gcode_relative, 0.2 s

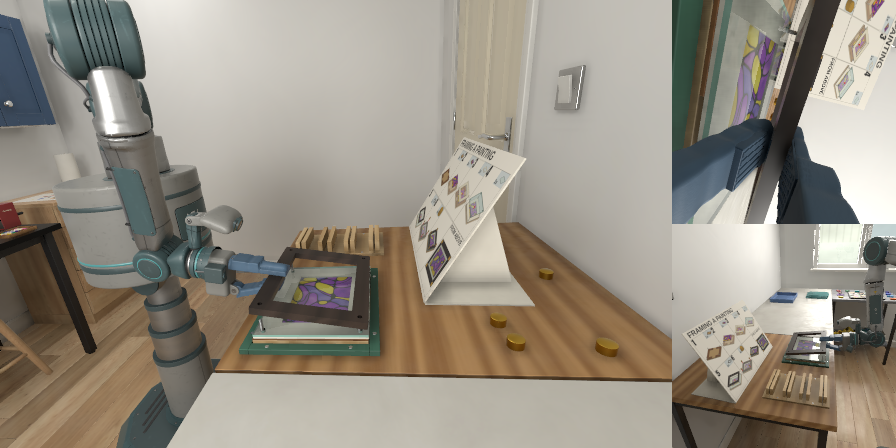R 488 -274 72, 99 -1 -16, 16 -1 99, 11. Base. Camera 677 -810 352, -13 94 -32, 99 11 -8

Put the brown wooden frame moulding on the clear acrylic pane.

G91 G1 X-0.1 Y-0.7 Z-5.1 A0.0 B-0.2 C0.0 S0.0
